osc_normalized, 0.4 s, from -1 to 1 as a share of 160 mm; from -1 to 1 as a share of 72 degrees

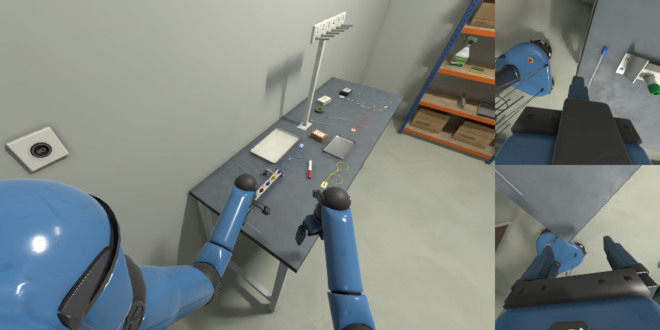R 538 16 143, 3 7 -100, 67 -74 -3, 94. L 521 285 62, -4 6 -100, 99 -11 -5, 0. Base. Head 28 44. Camera 101 38 855, 63 33 -70, 47 -88 0

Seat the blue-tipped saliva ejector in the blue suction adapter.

[0.000, 0.000, 0.000, 0.000, 0.000, 0.000, -1.00, 0.022, -0.040, -0.021, -0.069, 0.011, -0.007, 0.64, 0.000, 0.000, 0.000, 0.000, 0.000]
